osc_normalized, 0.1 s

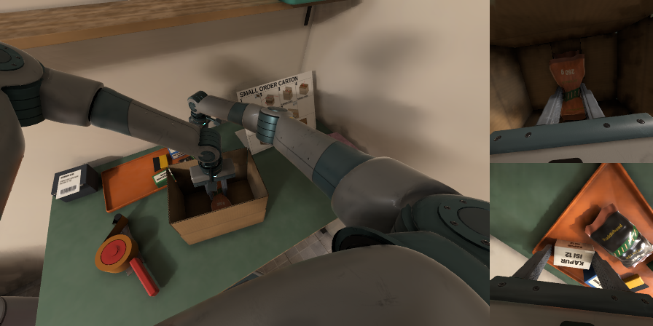R 812 -53 826, 18 16 -97, -67 74 0, 89. L 454 -55 892, 0 1 -100, 7 100 1, 38. Base. Head -22 52. Camera 127 -29 1484, 57 -23 -79, -37 -93 0

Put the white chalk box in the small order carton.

[0.000, 0.000, 0.000, 0.000, 0.000, 0.000, -0.14, 0.001, 0.003, -0.038, 0.000, 0.000, 0.000, 0.46, 0.000, 0.000, 0.000, 0.000, 0.000]
